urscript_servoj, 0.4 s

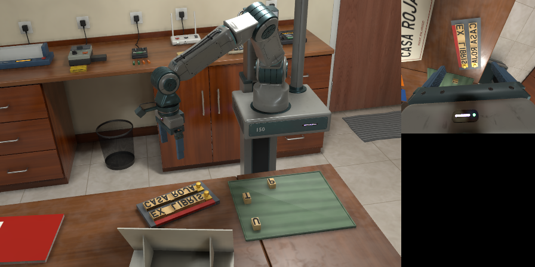R joints 19 43 -46 84 33 66 -2, 453 -418 239, 1 1 -100, -92 -38 -1, 110. Torso joints 525. Base. Camera 1616 -417 928, -87 7 -49, 11 99 -5
servoj([0.3244, 0.7543, -0.7950, 1.4689, 0.5708, 1.1593, -0.0354])
rq_move(0)
set_torso([0.525])
set_base([0.000, 0.000, 0.0000])

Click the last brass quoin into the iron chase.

halt
